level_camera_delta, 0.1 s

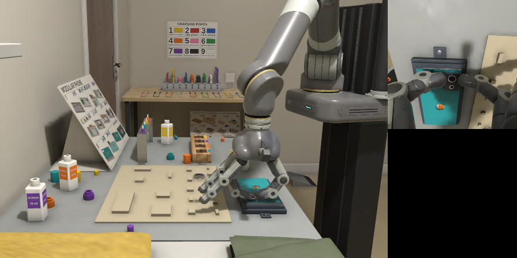R 150 373 884, 0 100 2, -100 0 -2, 19, tips 0 -23 158, 30 120 161, 0 20 160, -30 121 160. Camera 407, 0 23 97, 100 -2 0

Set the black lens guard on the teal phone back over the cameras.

R500503500499500501497t500501500i500501500m500499499r500501499
